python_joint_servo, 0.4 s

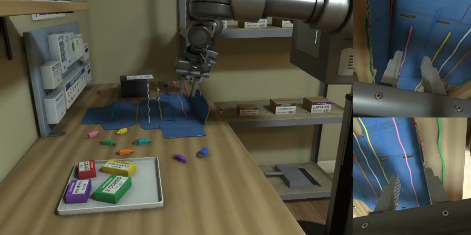R joints 112 32 -115 129 -63 -14 85, 490 -186 101, 34 11 -93, -93 -13 -35, 40. L joints 98 11 -97 104 -68 -6 101, 514 -4 92, 20 -26 -94, 97 16 16, 31. Torso joints 704. Base. Camera 487 1054 371, 6 -94 -33, -100 -5 -2
right.servo_j([1.953, 0.557, -2.002, 2.249, -1.106, -0.237, 1.482])
right.gripper.move(0.040)
left.servo_j([1.712, 0.190, -1.690, 1.822, -1.195, -0.110, 1.766])
left.gripper.move(0.031)
torso.move(0.704)
base.move(0.000, 0.000, 0.000)

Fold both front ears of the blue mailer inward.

right.servo_j([1.942, 0.728, -2.017, 2.221, -1.066, -0.169, 1.277])
left.servo_j([1.950, 0.154, -1.891, 2.219, -1.221, -0.170, 2.169])
left.gripper.move(0.040)
torso.move(0.705)
